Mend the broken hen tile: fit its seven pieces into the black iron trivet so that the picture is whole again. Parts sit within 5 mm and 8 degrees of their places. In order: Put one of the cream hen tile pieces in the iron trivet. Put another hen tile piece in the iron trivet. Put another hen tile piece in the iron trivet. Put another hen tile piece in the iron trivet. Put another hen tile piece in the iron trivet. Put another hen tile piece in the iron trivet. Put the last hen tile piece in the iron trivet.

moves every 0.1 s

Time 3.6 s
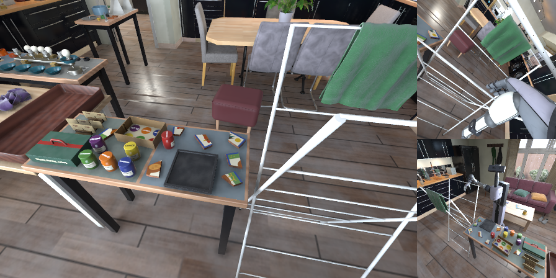C545 R602567279500600500542500591081t513490603i518589604m503590605r489590602e606566198

R499499500
R494499496
R486499489
R474500481
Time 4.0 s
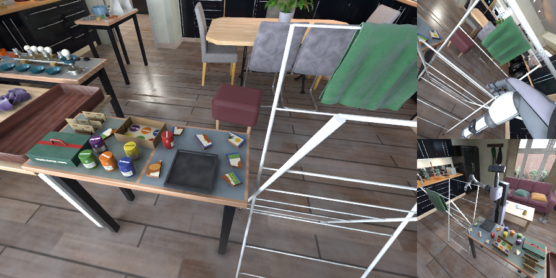C545 R600567277500600500542500591081t513490603i518589604m503590605r489590602e606567198

R462500474
R451500473
R443499475
R439499481
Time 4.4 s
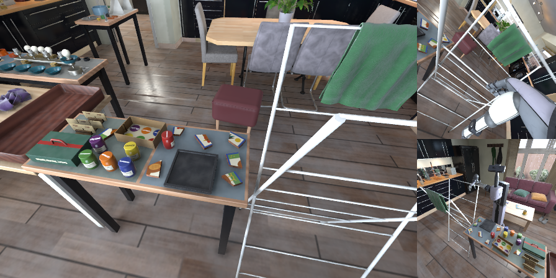C545 R584567269500600501542499591081t513490603i518589604m503590605r489590602e605568195

R436500487
R434500495
R433500501
R433499508
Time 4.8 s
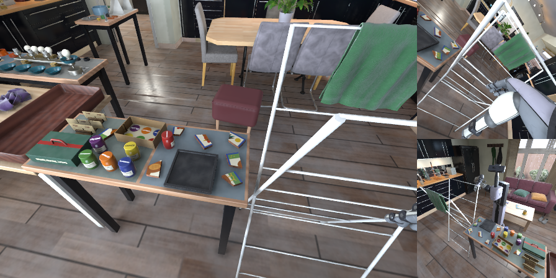C545 R562567267501600500542499591081t513490603i518589604m503590605r489590602e605558200

R434500513
R435500518
R436500522
R438500527e464444550
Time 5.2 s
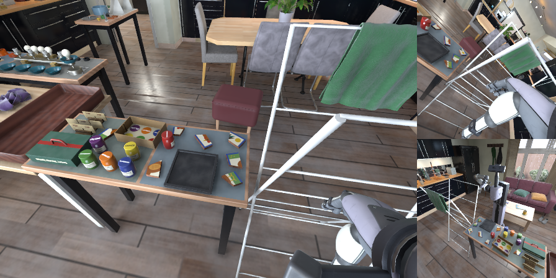C545 R541566273501600500542500591081t513490603i518589604m503590605r489590602e599536213

R440500531
R442500535
R445500539
R451501539
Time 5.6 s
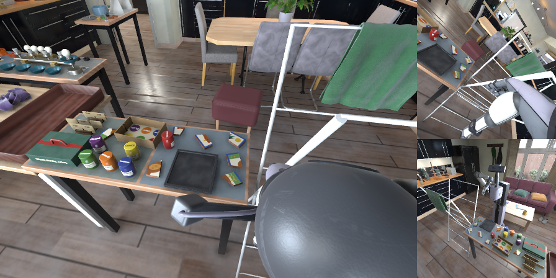C545 R522566284500600500542500591081t513490603i518589604m503590605r489590602e584521230

R459500538
R469500533
R479500526
R487500517
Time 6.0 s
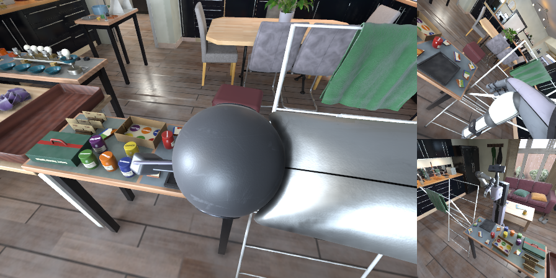C545 R512567295500600500542500591081t513490603i518589604m503590605r489590602e573516242

hold
hold
hold
hold
B500502500
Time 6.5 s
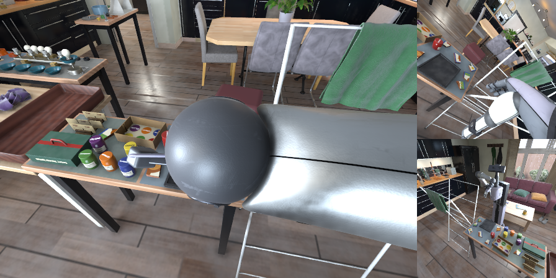C545 R511567296500600500542500591081t513490603i518589604m503590605r489590602e571516243

B501509501
B501518502
B502527502
B502535503
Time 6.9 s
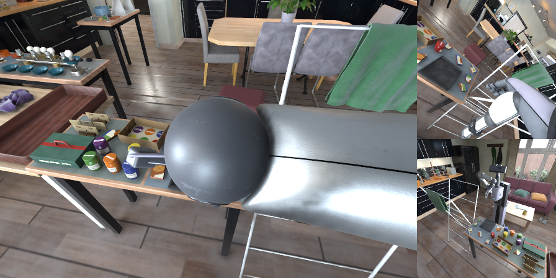C545 R511567296499600500542500591081t513490603i518589604m503590605r489590602e568516245

B502543504
B503550504
B503556504
R498500501 B504561505
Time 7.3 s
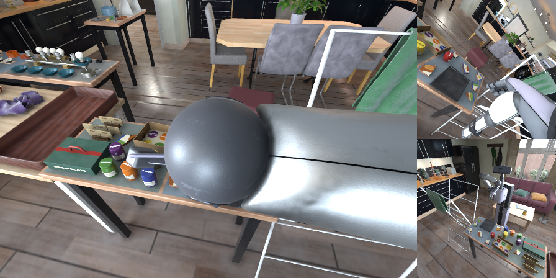C545 R511567296500600500542500591081t513490603i518589604m503590605r489590602e570516244

B504566506
B504569506
B504571506
B504571506
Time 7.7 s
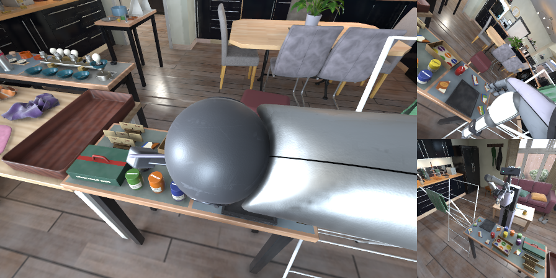C545 R511567296500600500542500591081t513490603i518589604m503590605r489590602e571516243

B504571507
B503570506
B504568506
B504564505
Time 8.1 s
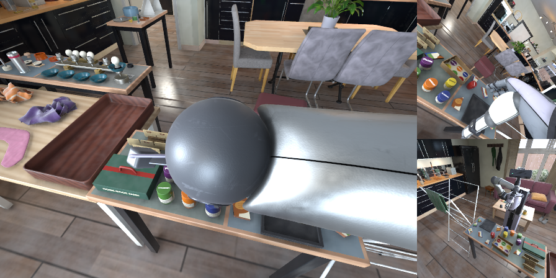C545 R511567296500600500542500591081t513490603i518589604m503590605r489590602e571516243

B503559505
B503553505
B503546505
B503539503
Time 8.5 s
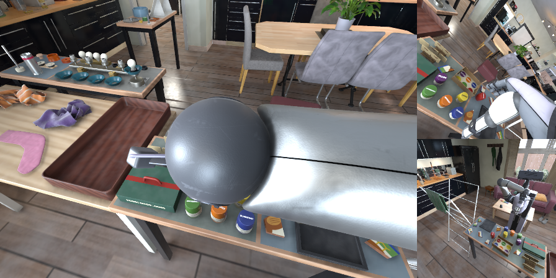C545 R511567296500600500542500591081t513490603i518589604m503590605r489590602e572516243

B502531502
B501523502
B500514502
hold
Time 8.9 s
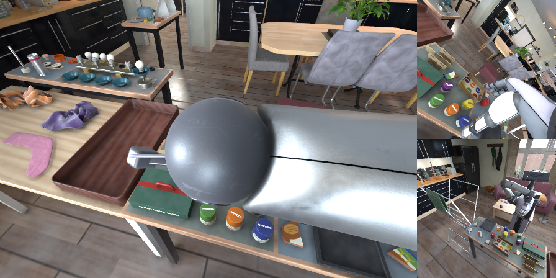C545 R511567296500600500542500591081t513490603i518589604m503590605r489590602e572516243

hold
hold
hold
hold
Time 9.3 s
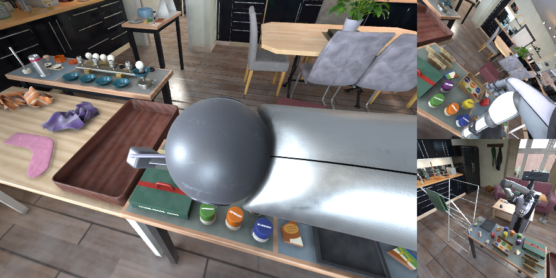C545 R511567296500600500542500591081t513490603i518589604m503590605r489590602e570516244

hold
R499497500
R500490500e500491500
R500481500e500482500
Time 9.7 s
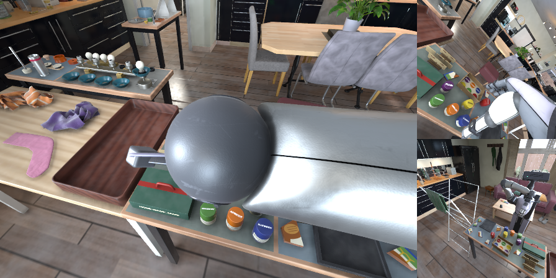C545 R511566296500600500542500591081t513490603i518589604m503590605r489590602e571515243

R499472500e500474499
R499468500e500472499
R499469500e500472499
R499472500e500473500
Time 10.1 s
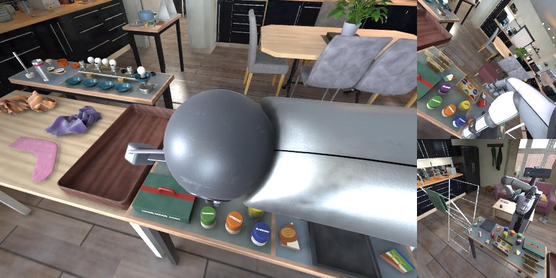C545 R511565296500600500542500591081t513490603i518589604m503590605r489590602e571516243

R499478501e500474501
R499486501e500481502
hold
hold
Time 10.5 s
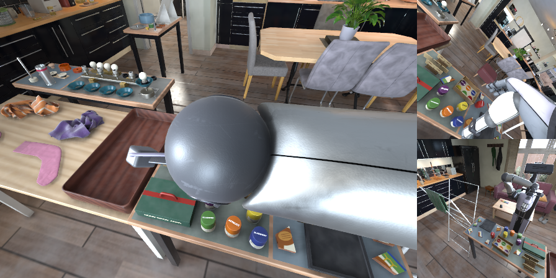C545 R511567296500600500542500591081t513490603i518589604m503590605r489590602e571516243

hold
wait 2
Rr500495501
Ri501500500m501500500r500472498
Ri502500500m502500500r501448478
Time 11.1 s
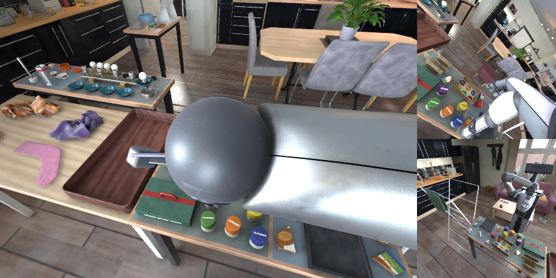C545 R511566296500600500542500591081t513490603i518589604m503590605r489582603e571516243

Rr502452461
Rr501471457
Rr500491474
Rr501499488
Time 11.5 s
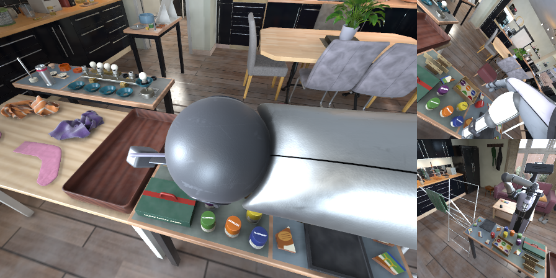C545 R511566296500600500542500591081t513490603i520589604m505590605r491534560e571516243

Rr501500495
R499500505t500502501i500497501m500499500
R497500515t500507502i500495502m500496501r500500497
R495502529500499500500t500502501i500498501m500499500r500500499
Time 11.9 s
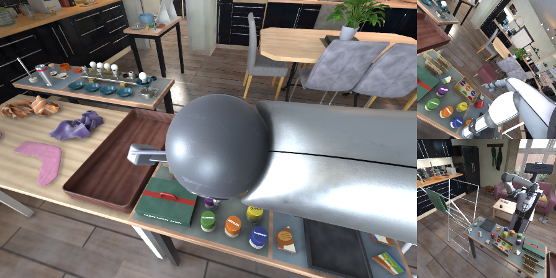C545 R511566298500600500542500591081t513491604i520587605m505589605r492534555e570516244

R492505543500498500500i500501500m500499500
R491510554t500498499r500500501
R490517559500498500500
R490524560500497500500
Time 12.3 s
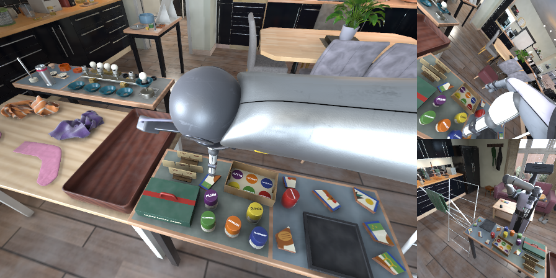C545 R509569314500600499540501592081t513492604i520587605m505588605r492534555e565518254

R491531557
R492538553501497500500
R492545548
R493550543501498500500
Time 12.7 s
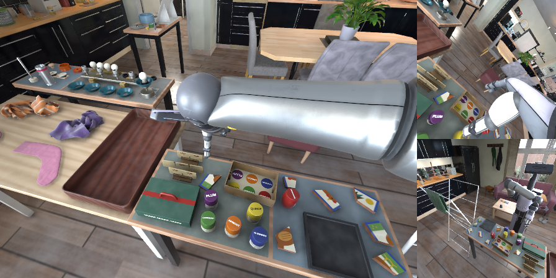C545 R506579330500600499538501593081t513491603i520587605m505588605r492534556e559525267

R493555537501498500500
R494558531501498500500
R495561526501498500500
R496563522501498500500
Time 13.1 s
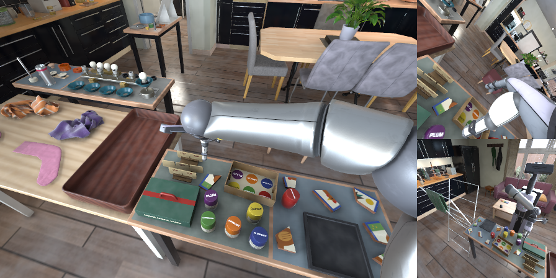C545 R504600344500600499535500593081t513491603i520587605m505588605r492534556e554535276

R497564518
R497565514
R498565511500499500500
R498565508
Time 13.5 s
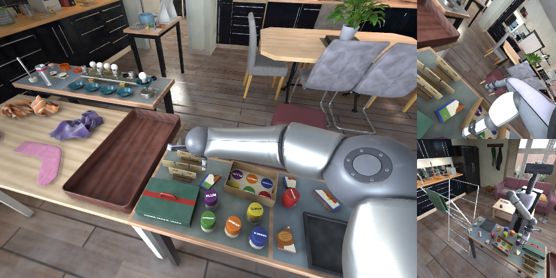C545 R504622349500600500534500594081t513491603i520587605m505588605r492534556e549547284

R498565506
R498563504e493544513
R499557502e496545511
R500547501e504544507
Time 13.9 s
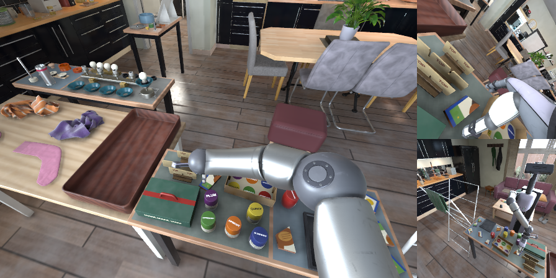C545 R503644351500600499534501594081t513491603i520587605m505588605r492534556e546561288

R500535500e503534504
R500523500e503525502
R499512499e502512500
Re499503500
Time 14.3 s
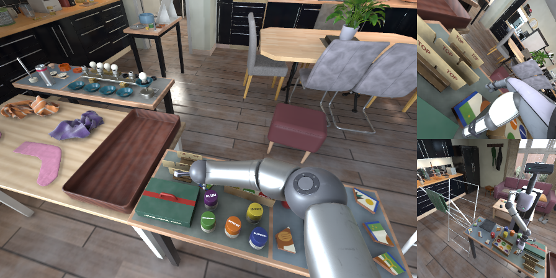C545 R503654352500600499534500594081t513491603i520587605m505588605r492534556e547571290

hold
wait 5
R500499499
hold
hold
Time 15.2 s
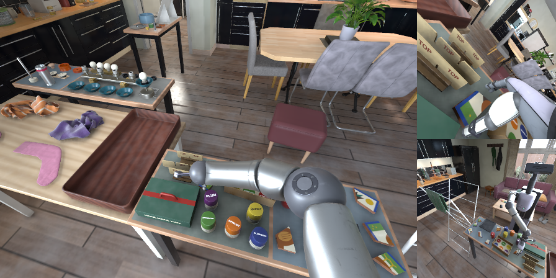C545 R503654351500600500534500594081t513491603i520587605m505588605r492534556e547570290

hold
R500501500
R501503500501499500500
R501506499
R501506499
